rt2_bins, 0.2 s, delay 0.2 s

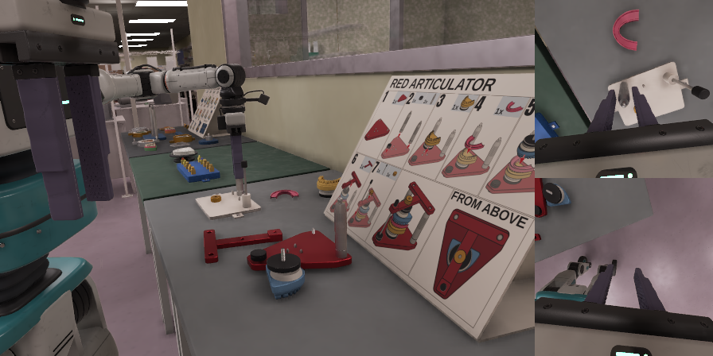R 345 -275 1139, 0 0 -100, -3 -100 0, 43. L 352 451 978, 0 0 -100, 25 -97 0, 34. Base. Camera 557 -610 1238, -11 96 -25, 99 10 -7

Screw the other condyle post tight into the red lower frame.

0 128 128 128 128 128 128 170 128 128 128 128 128 128 224 128 128 128
